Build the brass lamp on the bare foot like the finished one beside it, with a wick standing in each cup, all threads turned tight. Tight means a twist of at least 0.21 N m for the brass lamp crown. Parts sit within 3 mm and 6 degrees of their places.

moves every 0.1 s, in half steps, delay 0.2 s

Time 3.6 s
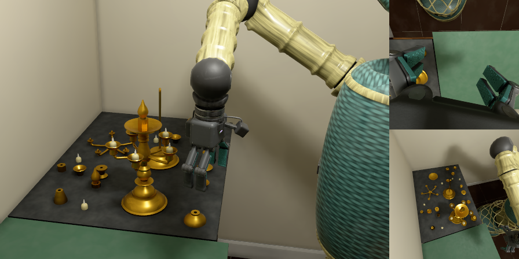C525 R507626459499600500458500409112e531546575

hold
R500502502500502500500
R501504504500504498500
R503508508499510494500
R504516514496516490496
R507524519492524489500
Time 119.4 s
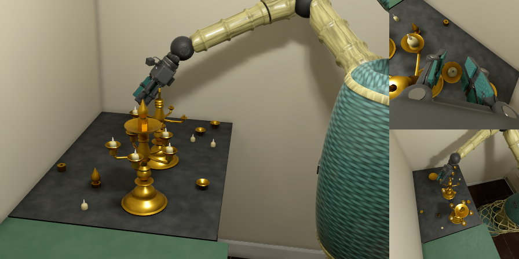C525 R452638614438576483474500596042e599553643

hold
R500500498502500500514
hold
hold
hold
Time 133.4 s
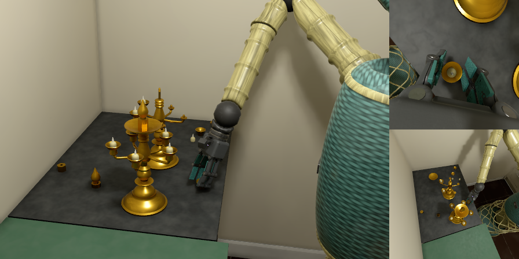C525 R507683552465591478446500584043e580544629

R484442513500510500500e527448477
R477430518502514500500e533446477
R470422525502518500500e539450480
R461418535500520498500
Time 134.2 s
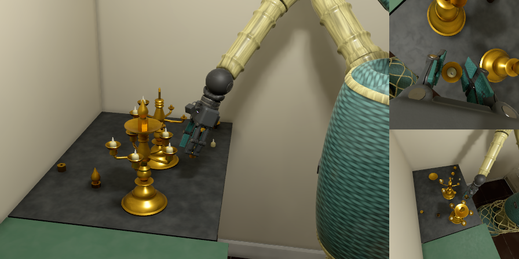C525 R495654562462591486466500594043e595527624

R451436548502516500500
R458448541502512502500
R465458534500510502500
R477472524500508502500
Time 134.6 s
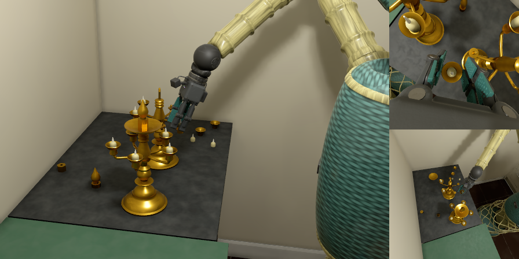C525 R484639573461592491479500598043e600527626

R486484514
R493492505
hold
hold
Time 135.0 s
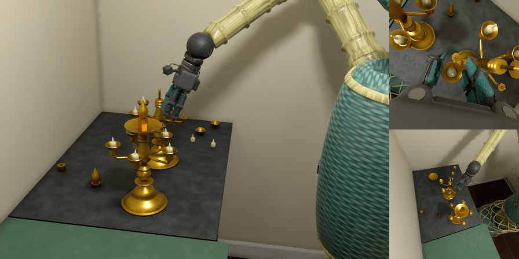C525 R479633578460591493483500599043e600527626

hold
hold
R500500498
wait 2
R496500499
R489502498
R479502497
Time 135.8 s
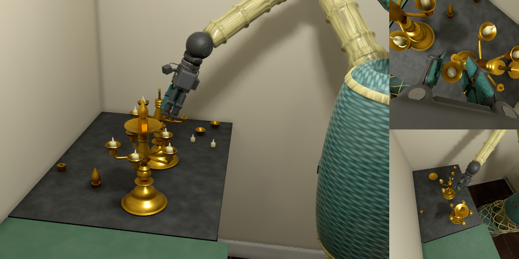C525 R479633578460591493483500599043e600527626

R471502497
R469504497
R473506496
R481506497
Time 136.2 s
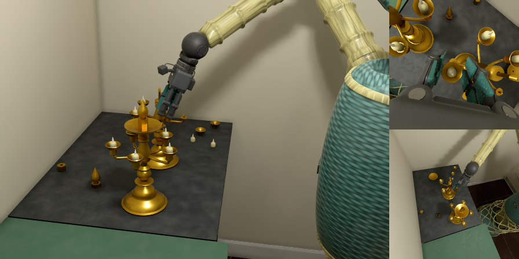C525 R474634577460591493483500599043e595528625

R491508497
R498510498
R500512500
R500512500
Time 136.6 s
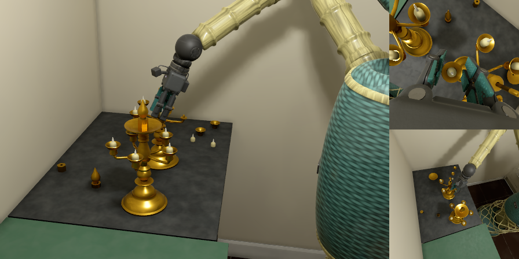C525 R471636577460591493483500599043e592529624

R500510500
R500508498
R500506498
hold
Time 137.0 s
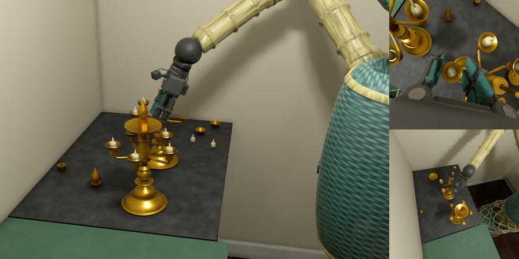C525 R471638577460591493483500599043e591529624

R500502500
hold
hold
hold
R500502500500500500514
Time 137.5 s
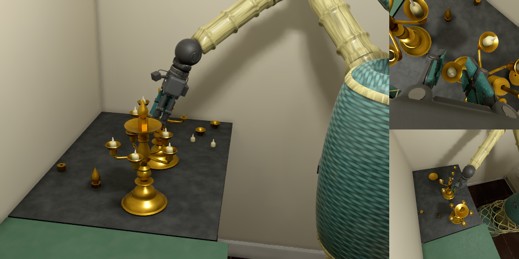C525 R471639577460591493483500599043e590529624

hold
hold
hold
hold
hold
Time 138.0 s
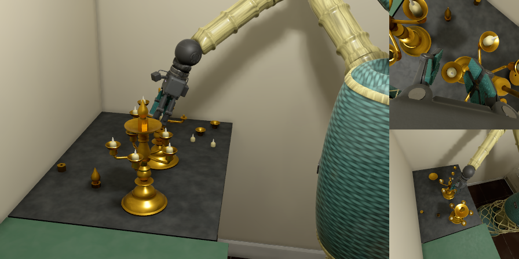C525 R471639577460591493483500599057e590529624

R502494500
R504490499500502500500
R510482500500504500500
R519476503500506500497
R530474509500512502500
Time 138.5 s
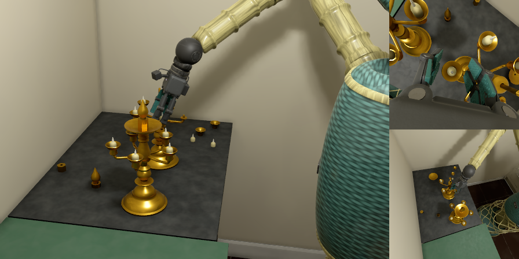C525 R472637577459591493484500599057e592528624

R541474518501518504500
R555478526499524506500
R565488536499530508495e565454477
R573504551501534508500
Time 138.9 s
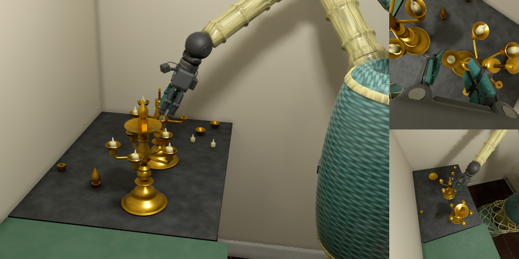C525 R479632580457590498494500600054e599524623

R578518558503536508497
R577538567504534510500
R575554575504532510500e540500512
R569568578504530510500e541540552
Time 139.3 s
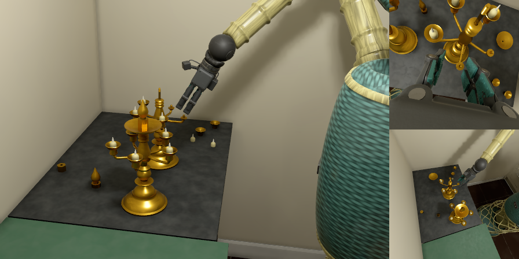C525 R497636594450586511523500597046e616513617

R564578581506528509496e543572576
R557586580505526507500e542594588
R551588577505524507500e540604587
R546586572505522507500e537602577
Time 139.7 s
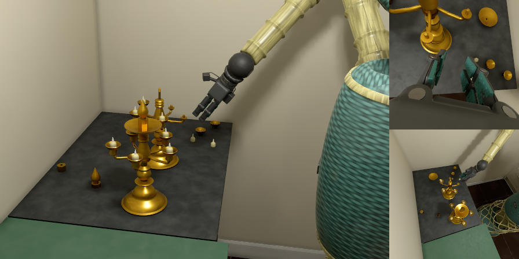C525 R511652611448582524542501591042e625527632

R541578564507518507500e534594563
R533564553507516505500e528578548
R527550542505512505497e521562533
R519536529503510504500e516542522
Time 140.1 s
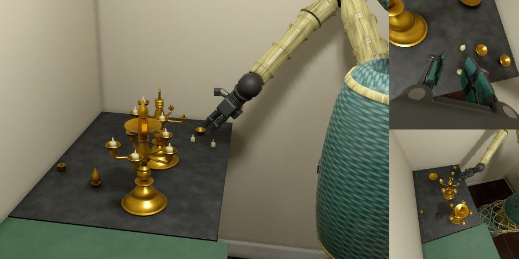C525 R520669626448578534555500584042e633547646

R513526520502506502500e510530515
R506514511
R502504502
hold
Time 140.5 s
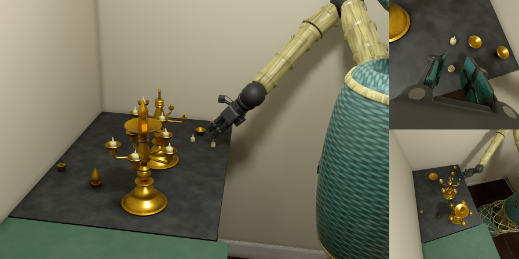C525 R523675631448577538559500581039e636554650

hold
hold
R500498500500502500500
hold
hold
